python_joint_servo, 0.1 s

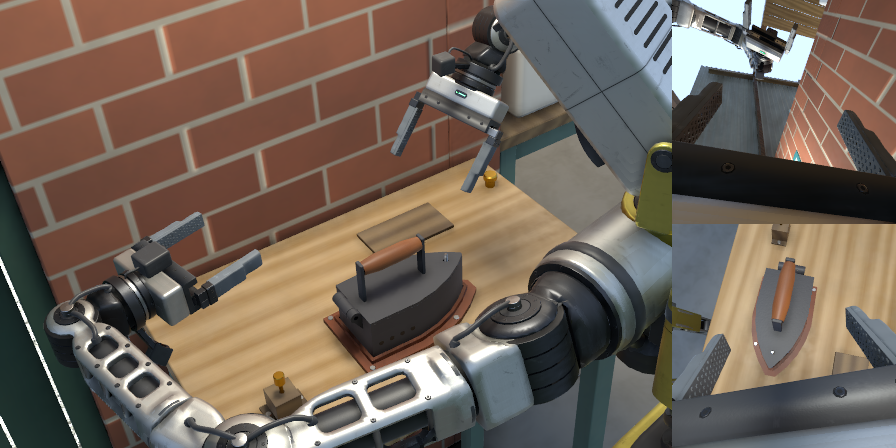R joints 106 40 -92 107 -59 57 -41, 411 -7 254, 0 65 -76, 97 19 16, 110. L joints 70 74 -68 72 -5 91 -87, 443 330 302, 4 -100 1, 100 4 -3, 110. Torso joints 407. Base. Camera -354 738 1015, 63 -46 -62, -65 -76 -9
right.servo_j([1.844, 0.703, -1.599, 1.871, -1.031, 1.002, -0.720])
right.gripper.move(0.110)
left.servo_j([1.227, 1.285, -1.181, 1.253, -0.095, 1.584, -1.510])
left.gripper.move(0.110)
torso.move(0.407)
base.move(0.000, 0.000, 0.000)

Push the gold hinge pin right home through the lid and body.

right.servo_j([1.845, 0.703, -1.598, 1.870, -1.030, 1.004, -0.720])
left.servo_j([1.277, 1.259, -1.243, 1.197, -0.177, 1.714, -1.560])
